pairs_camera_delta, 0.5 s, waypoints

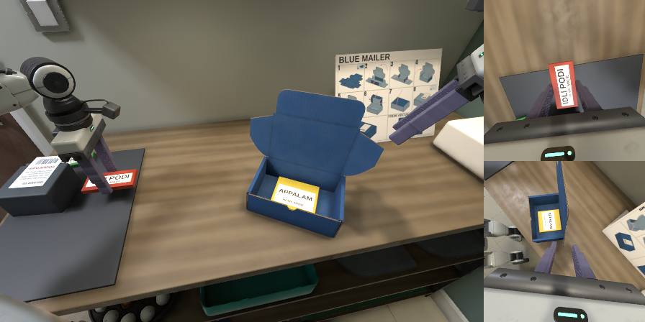R 316 -59 429, -36 54 76, 60 -50 63, 39. L -339 47 551, 0 74 67, 18 66 -73, 57. Base. Head 20 42. Camera 472, 0 -74 -67

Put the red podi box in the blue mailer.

R: position x=+0 y=+0 z=+0 | L: position x=+172 y=-37 z=-9 rotation rx=+0.0 ry=+15.4 rz=+14.1 grip=-2 | base forward=+0 left=+0 turn_left=+0.0
